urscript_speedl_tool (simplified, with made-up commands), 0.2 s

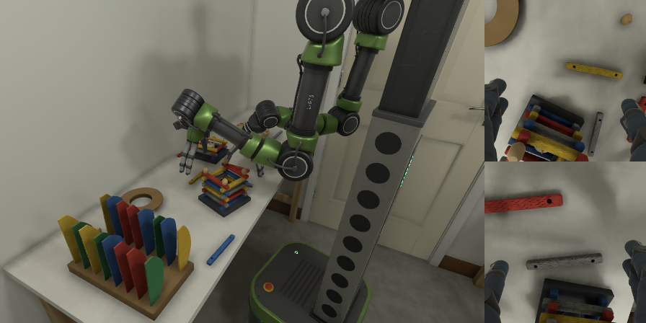R 32 545 903, -4 99 -9, 91 -1 -41, 126, tips 0 -75 145, 12 75 147, -12 74 147. L -139 478 837, -10 99 7, 34 -3 94, 126, tips 0 75 145, 12 -74 147, -12 -74 147. Base. Camera 1381, 3 50 87, 100 -5 0

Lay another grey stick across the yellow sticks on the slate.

right: speedl(in_tool([-0.030, -0.008, 0.022, 0.00, 0.00, 0.00]), a=5)
right: rq_move(1)
right: set_thumb([0.000, 0.000, 0.000])
right: set_index([0.000, 0.000, 0.000])
right: set_middle([0.000, 0.000, 0.000])
left: speedl(in_tool([0.000, 0.000, 0.000, 0.00, 0.00, 0.00]), a=5)
left: rq_move(0)
left: set_thumb([0.000, 0.000, 0.000])
left: set_index([0.000, 0.000, 0.000])
left: set_middle([0.000, 0.000, 0.000])
set_base([0.000, 0.000, 0.00])
